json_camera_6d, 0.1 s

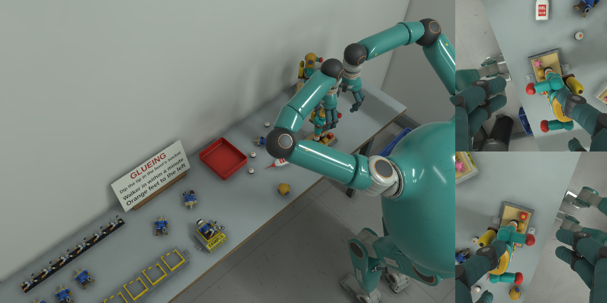R 424 -176 1686, 4 60 80, 87 37 -32, 58, tips 0 -38 146, 12 37 146, -12 37 147. L 338 -116 1643, 4 61 79, -36 -73 58, 58, tips 0 38 146, 12 -37 147, -12 -37 147. Base. Camera 1475, -3 -60 -80
{"right": {"position": [0.424, -0.176, 1.686], "rotation": [0.487, -0.713, 0.504, 0.873, 0.367, -0.322], "gripper": 0.058, "thumb": [0.000, -0.038, 0.146], "index": [0.012, 0.037, 0.146], "middle": [-0.012, 0.037, 0.147]}, "left": {"position": [0.338, -0.116, 1.643], "rotation": [-0.933, 0.304, -0.190, -0.357, -0.734, 0.578], "gripper": 0.058, "thumb": [0.000, 0.038, 0.146], "index": [0.012, -0.037, 0.147], "middle": [-0.012, -0.037, 0.147]}, "base": [0.000, 0.000, 0.000]}

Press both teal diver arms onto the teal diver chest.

{"right": {"position": [0.423, -0.169, 1.696], "rotation": [0.487, -0.709, 0.510, 0.872, 0.365, -0.326], "gripper": 0.058, "thumb": [0.000, -0.038, 0.146], "index": [0.012, 0.036, 0.146], "middle": [-0.012, 0.036, 0.147]}, "left": {"position": [0.339, -0.108, 1.652], "rotation": [-0.933, 0.306, -0.188, -0.357, -0.739, 0.571], "gripper": 0.059, "thumb": [0.000, 0.039, 0.146], "index": [0.012, -0.037, 0.147], "middle": [-0.012, -0.038, 0.147]}, "base": [0.000, 0.000, 0.000]}
